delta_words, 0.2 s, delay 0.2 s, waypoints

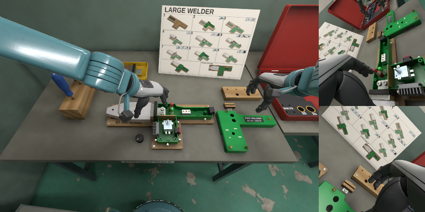R 329 378 309, 0 100 0, 8 0 100, 67, tips 15 6 124, 24 88 126, 6 88 126. L -27 391 284, -5 100 6, -83 -1 -56, 96, tips 15 10 123, 23 -100 126, 6 -104 125. Base. Head 6 53. Camera 1266, 0 80 60, 100 0 0

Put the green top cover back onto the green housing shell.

R right 45 down 24 near 13 cw 1 open 1t500499500i500500500m500500500 L right 65 down 5 near 9 cw 6 tipright 1t500499500i500497498m500500500 B500499500 E501500
